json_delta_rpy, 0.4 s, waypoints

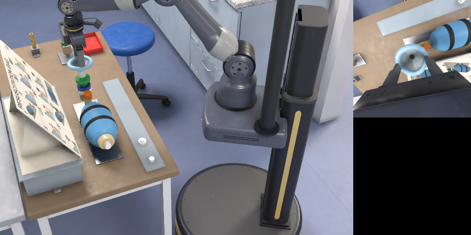R 640 47 239, 0 0 -100, -53 85 0, 66. Base. Camera 36 1440 1214, 13 -75 -65, -99 -17 -1

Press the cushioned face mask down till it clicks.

{"arm": {"position": {"x": -2.4, "y": -0.2, "z": -22.4}}}
